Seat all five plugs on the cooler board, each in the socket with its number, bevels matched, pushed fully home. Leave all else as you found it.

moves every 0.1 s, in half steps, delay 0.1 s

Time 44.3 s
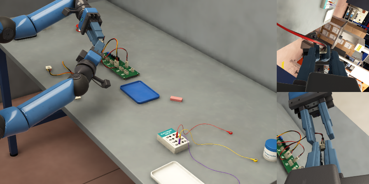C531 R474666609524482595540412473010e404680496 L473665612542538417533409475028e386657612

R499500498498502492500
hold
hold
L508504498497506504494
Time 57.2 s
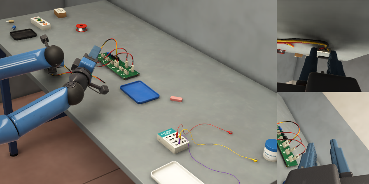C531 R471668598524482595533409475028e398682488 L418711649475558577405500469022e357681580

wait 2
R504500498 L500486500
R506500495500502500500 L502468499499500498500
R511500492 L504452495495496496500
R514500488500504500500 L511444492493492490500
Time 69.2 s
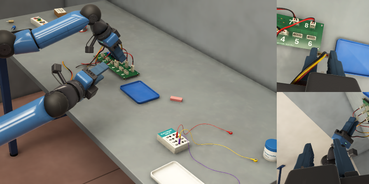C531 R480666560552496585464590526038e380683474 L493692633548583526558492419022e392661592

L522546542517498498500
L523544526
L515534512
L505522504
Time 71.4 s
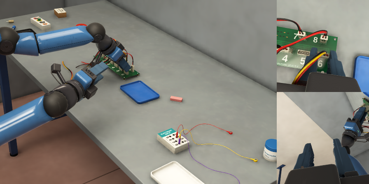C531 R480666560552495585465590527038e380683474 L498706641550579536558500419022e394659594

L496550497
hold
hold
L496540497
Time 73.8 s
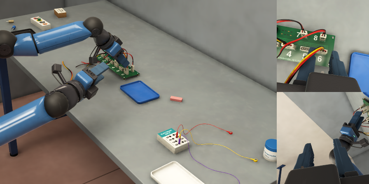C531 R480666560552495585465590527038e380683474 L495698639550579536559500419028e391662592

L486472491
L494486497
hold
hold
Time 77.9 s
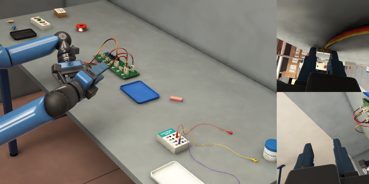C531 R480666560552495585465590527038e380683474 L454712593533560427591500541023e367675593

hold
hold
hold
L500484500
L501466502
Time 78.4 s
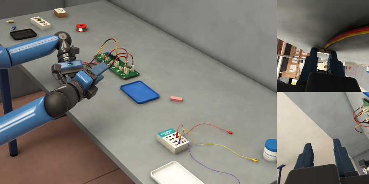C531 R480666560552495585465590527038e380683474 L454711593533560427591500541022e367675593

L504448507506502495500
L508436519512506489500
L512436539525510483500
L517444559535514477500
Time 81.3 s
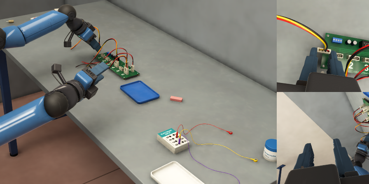C531 R480666560552495585465590527038e380683474 L466705683549579535558500419022e377665610

hold
L500500496
L503502494501500502500
L509504486
L513502482
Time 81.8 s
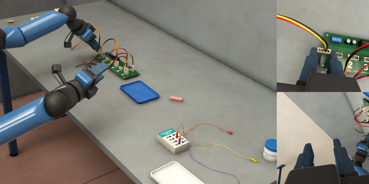C531 R480666560552495585465590527038e380683474 L466705683549580535558500419022e377665609

L514500479
L514498479
L511498483
L508500489
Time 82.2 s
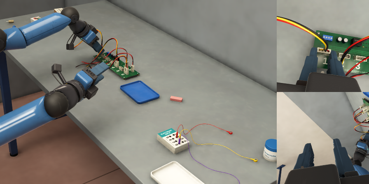C531 R480666560552495585465590527038e380683474 L469706678549580536558501419022e378665607

L505500493
hold
hold
hold
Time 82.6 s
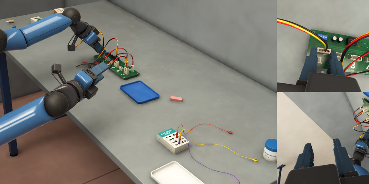C531 R480666560552495585465590527038e380683474 L471706676549580536558501419022e379665607

L498498501502500499500
hold
L498502501
L498506501
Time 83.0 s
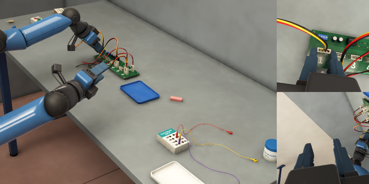C531 R480666560552495585465590527038e380683474 L470705677549579536558501419022e379665606

L499510498
L499512498
hold
hold
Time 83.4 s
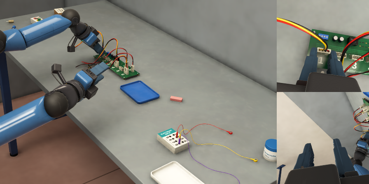C531 R480666560552495585465590527038e380683474 L470707677550579537558501419022e378666606

hold
L497522499496500505500
L497532499495500507500
L496540497
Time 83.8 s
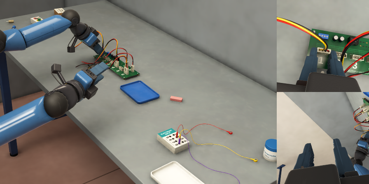C531 R480666560552495585465590527038e380683474 L470707677549579536558501419022e379665606

L496548497495500507500
L496548497
L496544497
hold
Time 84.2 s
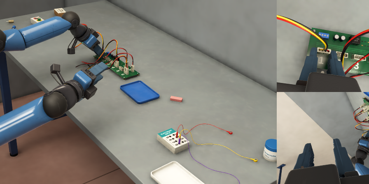C531 R480666559552495585465590527038e380683474 L470709677550579537558501419022e379665607

L496538497
L497524499497500506500
L499508498497500504500
L500500500499500503500
L500496500
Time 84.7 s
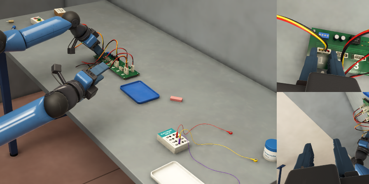C531 R481666560552495585465590527038e380684474 L470709677549579536558501419022e378666606

L500498500500500500500
L500502500
hold
hold
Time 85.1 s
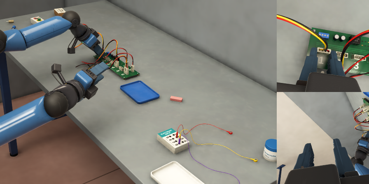C531 R480666560552495585465590527038e380683474 L470709677549579536558501419022e379665606

L500500500500500500510
L500498500500500500506
hold
hold
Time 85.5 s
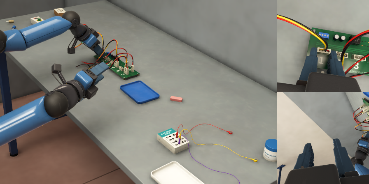C531 R480666560552495585465590527038e380683474 L470709677549579536558501419027e378666606

L499494498
L496486497
L489472492
L482456487
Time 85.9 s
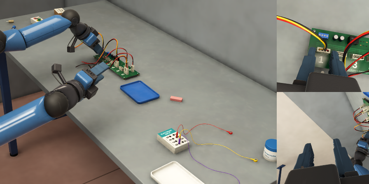C531 R480666560552495585465590527038e380683474 L470706676549579536558501419028e378666606

L467442484
L450434483
L426442489
L405456496500500500540
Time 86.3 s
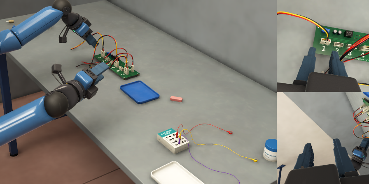C531 R481666560552495585465590527038e380683474 L461693673549579536558501419028e374669603

L396468500500500500540
L400476503500500500540
L422484502498500501540
L451490501498500501534
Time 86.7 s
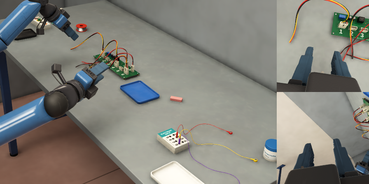C531 R480666560552495585465590527038e380683474 L439687673550579536558501419043e362676600

L476496501
hold
hold
hold
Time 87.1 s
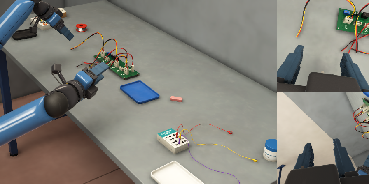C531 R481666560552495585465590527038e380683474 L435686673549579536558501419070e359677599

hold
hold
hold
hold
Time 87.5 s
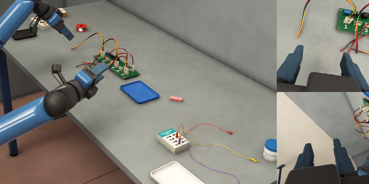C531 R480666560552495585465590527038e380683474 L435686673549579536558501419070e359677599

hold
hold
hold
hold
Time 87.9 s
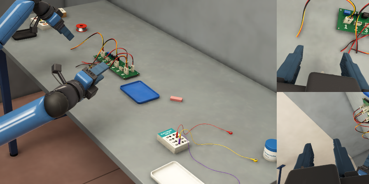C531 R480666560552495585465590527038e380683474 L435686673549579536558501419070e359677599

hold
hold
hold
hold
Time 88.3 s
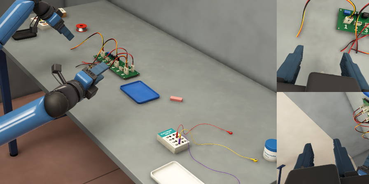C531 R480666560552495585465590527038e380683474 L435686673549579536558501419070e359677599

done
